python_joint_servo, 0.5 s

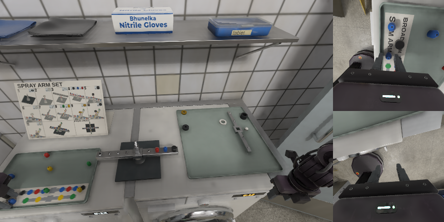R joints 103 80 -125 115 -69 -7 -60, 369 -369 80, 0 0 -100, 4 -100 0, 46. L joints 93 102 -122 83 -61 3 -8, 259 633 26, 0 0 -100, 98 18 0, 31. Torso joints 811. Base. Camera 140 15 678, 72 8 -69, 11 -99 0
right.servo_j([1.804, 1.402, -2.180, 2.003, -1.199, -0.122, -1.050])
right.gripper.move(0.046)
left.servo_j([1.615, 1.775, -2.123, 1.444, -1.062, 0.048, -0.137])
left.gripper.move(0.031)
torso.move(0.811)
base.move(0.000, 0.000, 0.000)

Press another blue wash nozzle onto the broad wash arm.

right.servo_j([1.804, 1.401, -2.180, 2.002, -1.199, -0.122, -1.049])
left.servo_j([1.617, 1.784, -2.105, 1.454, -1.079, 0.040, -0.138])
left.gripper.move(0.000)
